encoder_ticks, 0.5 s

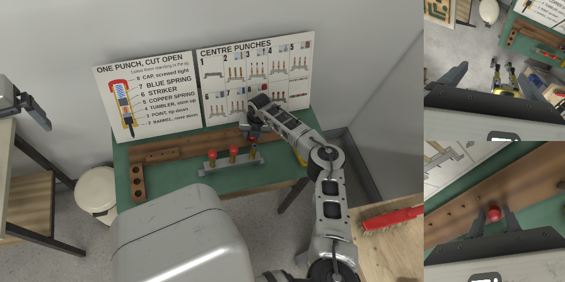R joints 73 34 -92 49 87 -72 -143, 568 -317 27, 0 0 -100, -36 -93 0, 40. L joints 145 23 -129 49 -45 113 -161, 472 254 540, 0 0 -100, 0 -100 0, 110. Torso joints 466. Base. Camera 102 -10 1024, 44 -14 -89, -31 -95 0
2883,2432,999,2600,3037,1228,418,40,3694,2306,578,2609,1537,3339,211,110,466,0,0,2048

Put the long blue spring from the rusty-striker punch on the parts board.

2949,2492,1019,2719,3030,1145,463,18,3695,2307,578,2610,1538,3339,211,110,466,0,0,2048
